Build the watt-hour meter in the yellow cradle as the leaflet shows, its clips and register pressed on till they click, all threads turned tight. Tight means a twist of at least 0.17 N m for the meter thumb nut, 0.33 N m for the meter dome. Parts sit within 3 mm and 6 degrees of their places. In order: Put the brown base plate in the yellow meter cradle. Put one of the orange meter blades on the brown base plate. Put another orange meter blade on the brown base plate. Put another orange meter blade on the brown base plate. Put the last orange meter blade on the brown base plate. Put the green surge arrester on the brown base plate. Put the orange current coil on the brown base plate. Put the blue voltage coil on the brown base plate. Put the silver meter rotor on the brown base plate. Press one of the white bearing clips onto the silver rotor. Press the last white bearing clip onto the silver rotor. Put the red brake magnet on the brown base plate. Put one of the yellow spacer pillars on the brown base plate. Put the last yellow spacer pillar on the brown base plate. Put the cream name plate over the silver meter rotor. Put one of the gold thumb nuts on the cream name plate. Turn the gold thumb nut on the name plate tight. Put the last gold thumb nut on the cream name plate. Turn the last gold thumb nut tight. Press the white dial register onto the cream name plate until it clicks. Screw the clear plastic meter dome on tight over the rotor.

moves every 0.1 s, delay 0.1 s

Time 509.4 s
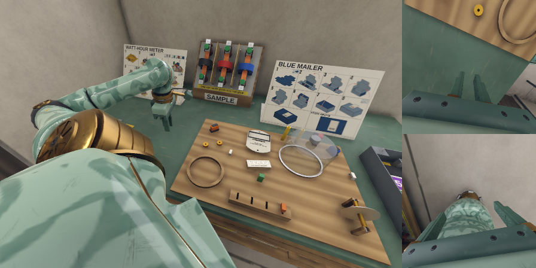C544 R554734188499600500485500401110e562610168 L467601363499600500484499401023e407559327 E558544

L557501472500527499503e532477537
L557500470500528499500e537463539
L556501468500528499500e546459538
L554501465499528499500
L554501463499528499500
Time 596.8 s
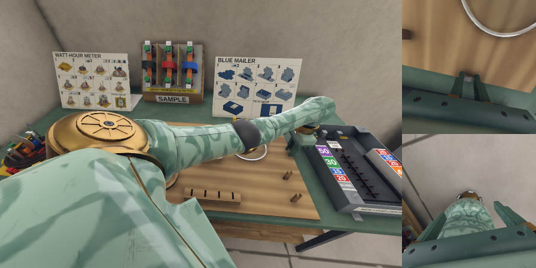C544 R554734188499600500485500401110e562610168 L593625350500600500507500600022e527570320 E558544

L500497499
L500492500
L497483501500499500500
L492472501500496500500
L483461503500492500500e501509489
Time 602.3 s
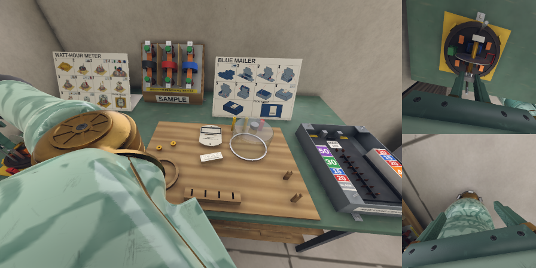C544 R554734188499600500485500401110e562610168 L329599337500600500600500492022e400540320 E558544

hold
hold
L500501500
L500502499
L500503499
L500503500
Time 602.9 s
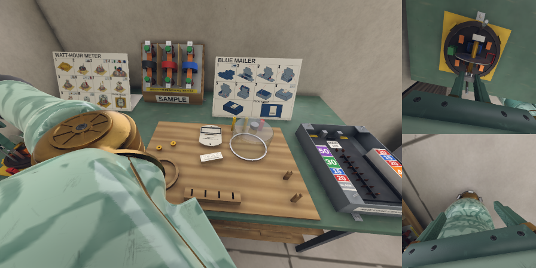C544 R554734188499600500485500401110e562610168 L329600337500600500600500492022e400540320 E558544

L500504500
L499506499
L499505499
L500503500
hold
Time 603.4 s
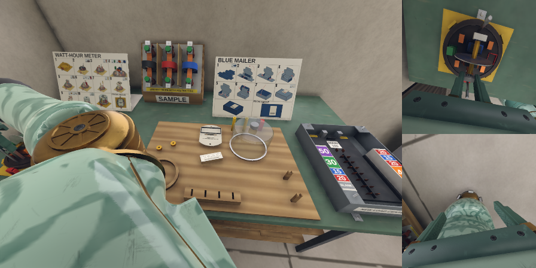C544 R554734188499600500485500401110e562610168 L329602337500600500600500492022e399542319 E558544

hold
L500500500
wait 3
L500502500
L500504500
L500508500
L500511500
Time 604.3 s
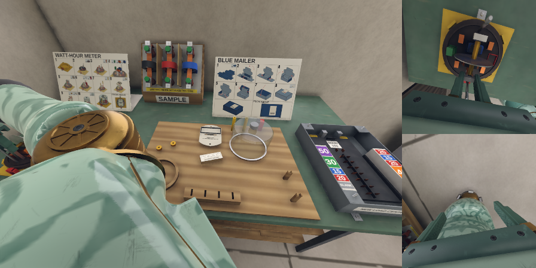C544 R554734189499600500485500401110e562610169 L329603337500600500600500492022e399542319 E558544

L500513499
L500515499
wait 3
L500513500
L500510500
L500506499
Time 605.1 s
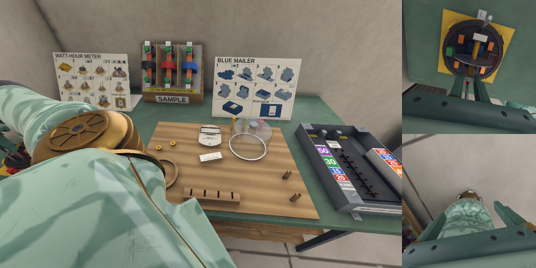C544 R553735189499600500485500401110e562610169 L328603337499600500600501492022e398543319 E558544

L500502499
L500500499
L500498499
L500497499
hold
hold
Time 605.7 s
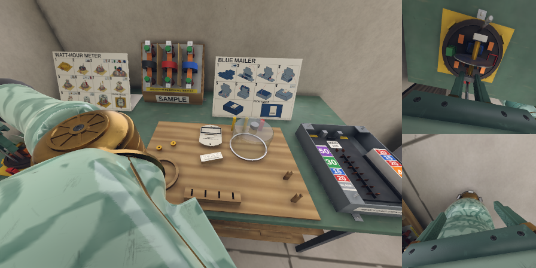C544 R554734188499600500485500401110e563610168 L329603337500600500600500492022e400542319 E558544

L500497499500500500510
L500497499500500500509
hold
hold
hold
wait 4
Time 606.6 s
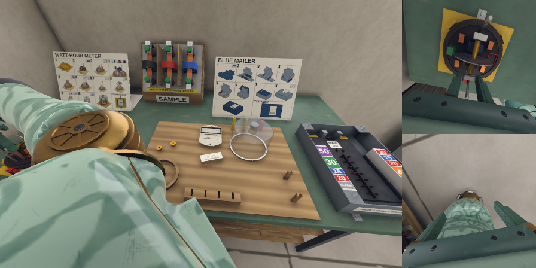C544 R554734188499600500485500401110e562610168 L329602337500600500600500492031e399542319 E558544

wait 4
L500501500
hold
L500500500
hold
hold
L500495500
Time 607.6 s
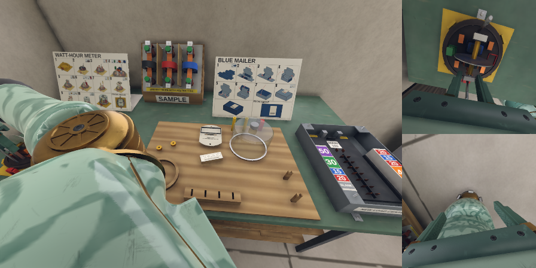C544 R554734188499600500485500401110e562610168 L329603337500600500600500492031e399542319 E558544

L500489500
L500481500
L500475500
L500472500
L500472500
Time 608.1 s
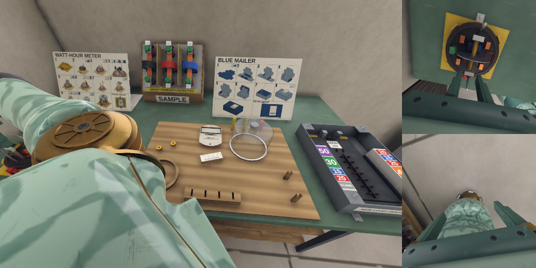C544 R554734188499600500485500401110e562610168 L329595337500600500600500492031e400539320 E558544

L500479499
L500487499
L500494500
hold
hold
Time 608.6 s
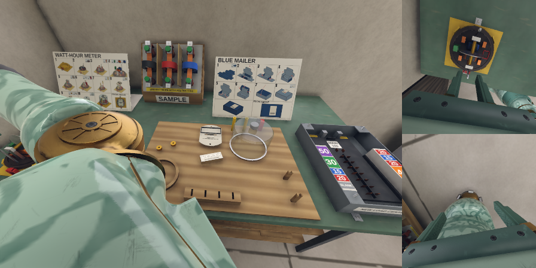C544 R554734188499600500485500401110e562610168 L329585337500600500600500492031e399534319 E558544

hold
B503498500
B510494500
B517489500
B520487499
B517489499
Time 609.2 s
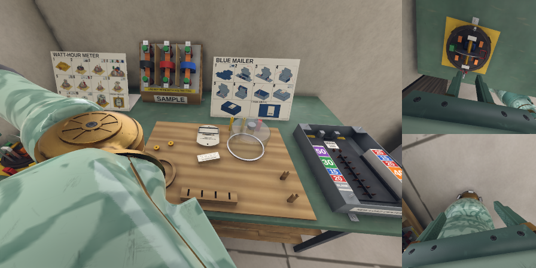C544 R554734188499600500485500401110e563610168 L329586337500600500600500492031e400534319 E558544

B508495500
hold
hold
hold
hold
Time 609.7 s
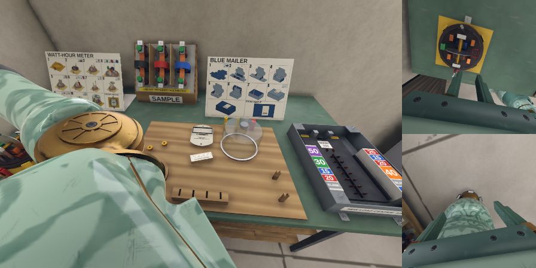C544 R554734188499600500485500401110e563610168 L329586337500600500600500492031e400534319 E558544

hold
hold
hold
hold
hold
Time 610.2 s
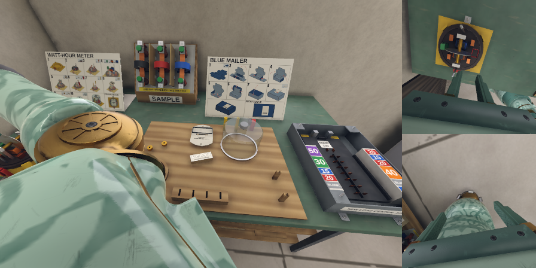C544 R554734188499600500485500401110e562610168 L329586337500600500600500492031e400534319 E558544

L499499500
L498498500500500501500
L498495501501499502500
L496492502502499502500
L495490503502499503500
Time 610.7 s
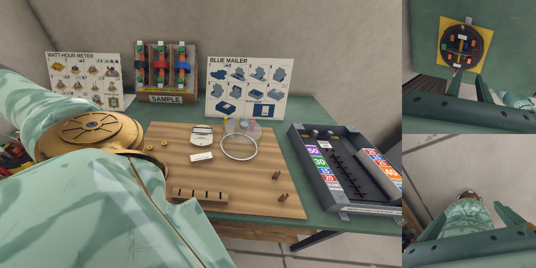C544 R554734188499600500485500401110e562610168 L329584337498600501600502493031e400534320 E558544

L493487503502499504500
L492484505502499505500e502499500
L491482507503499506500e501500501
L491480509504499507500e501497503
L491476511504500508500e501496503
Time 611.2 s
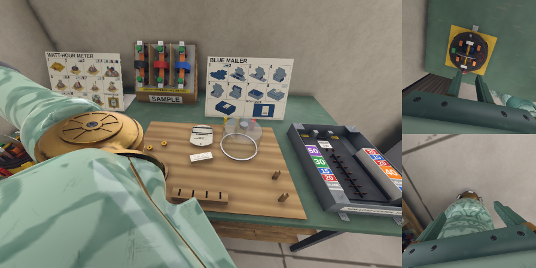C544 R554734188499600500485500401110e562610169 L325577340490599505599510495031e400532319 E558544

L492473513504501508500e502496502
L492471516505501508500e502494501
L493470519505502509500e502495504
L496469522505504509500e503496505
L499468526505505509500e504495504
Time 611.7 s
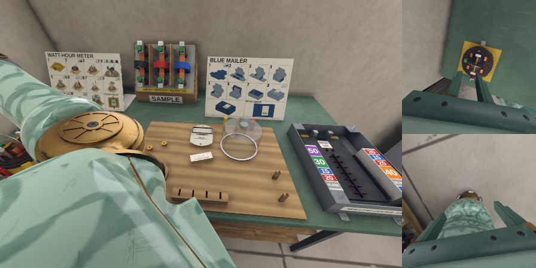C544 R554734189499600500485500401110e562610169 L321562348475596513596526495031e401529321 E558544

L502469528504506509500e504495505
L506470531504507508500e505495505
L510472535504509508500e504497506
L514476536503510507500e505499507
L518480538502511506500e505498507
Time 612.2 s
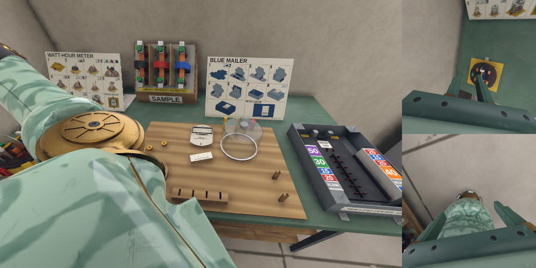C544 R554734188499600500485500401110e562610168 L322546363463590522591540487031e403526324 E558544

L522484539501512505500e505499507
L527490539500513503500e504499506
L530496538499513501500e505499506
L532502536498513500500e506501507
L534508533497513499500e504502508
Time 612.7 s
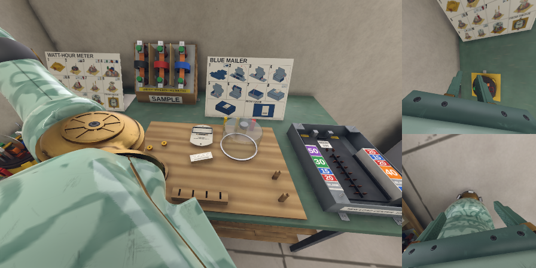C544 R554734188499600500485500401110e562610168 L337538386462587532581548466031e406526327 E558544

L535514529495512498500e504502506
L534519525495511496500e504502505
L534523521494510495500e504503505
L533526516493509494500e503504505
L531527511492508494500e503504505
